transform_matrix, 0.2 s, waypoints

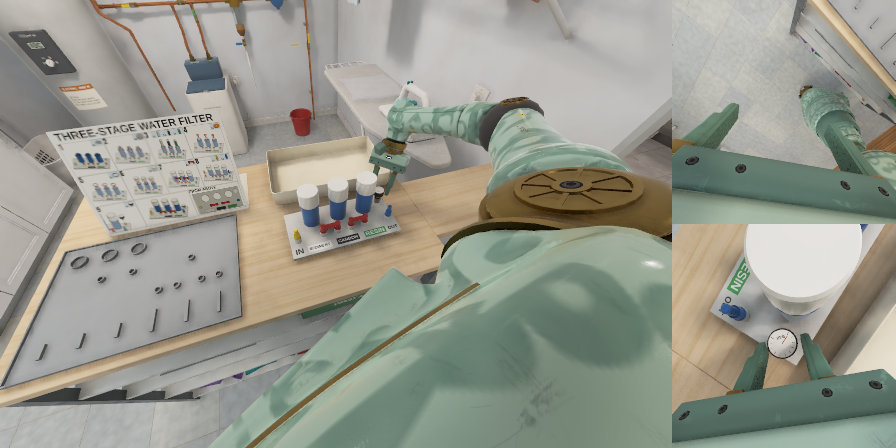R 391 -524 66, -12 40 -91, 95 31 1, 42. L 318 466 334, 0 0 -100, 0 -100 0, 110. Base. Head -43 52. Camera 99 -51 575, 44 -42 -79, -69 -73 0
right matrix: -0.284 0.951 -0.120 0.391 0.863 0.308 0.400 -0.524 0.417 0.011 -0.909 0.066; gripper: 0.042
left matrix: 1.000 0.001 0.000 0.318 0.001 -1.000 0.001 0.466 0.000 -0.001 -1.000 0.334; gripper: 0.110
base: 0.000 0.000 0.000
head: -0.757 0.914

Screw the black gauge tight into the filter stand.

right matrix: -0.548 0.799 -0.247 0.393 0.727 0.601 0.332 -0.524 0.414 0.002 -0.910 0.065
left matrix: 1.000 0.001 0.000 0.318 0.001 -1.000 0.000 0.466 0.000 0.000 -1.000 0.334
head: -0.755 0.914
